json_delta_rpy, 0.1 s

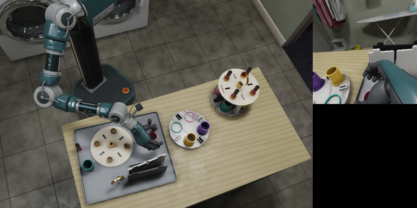R 648 -195 916, 41 62 -67, 83 -55 0, 60, tips 14 9 125, 21 84 125, 4 84 126, -13 84 122, -28 86 109. Base. Camera 853 -566 2175, -23 35 -91, 75 66 7

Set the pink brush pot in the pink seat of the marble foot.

{"arm": {"position": {"x": -7.5, "y": -6.7, "z": -0.9}, "rotation": {"roll": 0.0, "pitch": 0.0, "yaw": 1.1}}}
